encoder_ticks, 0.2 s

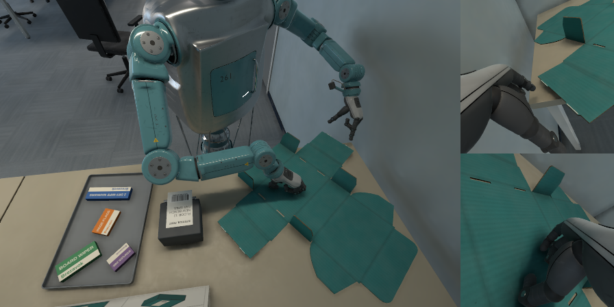R joints 46 29 -68 101 27 -59 33, 470 -52 779, 0 0 -100, 82 57 0, 29, tips 16 16 107, 16 77 107, 6 43 74. L joints 9 62 -18 107 67 -44 15, 447 326 823, -6 -29 -96, -98 19 0, 70, tips 15 12 123, 15 -104 124, 6 -43 74. Torso joints 298. Base. Camera 622 -446 1464, -47 41 -78, 66 75 0
2574,2376,1275,3202,2352,1373,2429,29,16,16,107,16,77,107,6,43,74,2146,2758,1844,3268,2805,1545,2215,70,15,12,123,15,-104,124,6,-43,74,298,0,0,2048

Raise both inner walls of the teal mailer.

2569,2375,1273,3191,2347,1385,2428,30,17,15,107,15,79,108,6,43,75,2149,2757,1842,3266,2806,1543,2214,69,15,10,124,15,-102,125,6,-43,75,298,0,0,2048
